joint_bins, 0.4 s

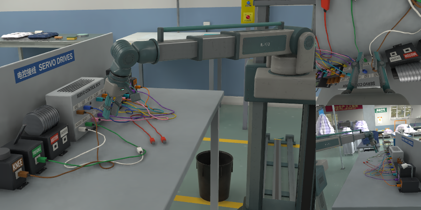R joints 44 92 135 135 -21 -85 72, 538 -586 123, -16 -34 -93, 90 -43 0, 26. Torso joints 634. Base. Camera 1701 -56 537, -91 -28 -30, -28 96 -4

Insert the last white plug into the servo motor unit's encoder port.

113 122 129 129 126 107 196 69 128 128 128 128
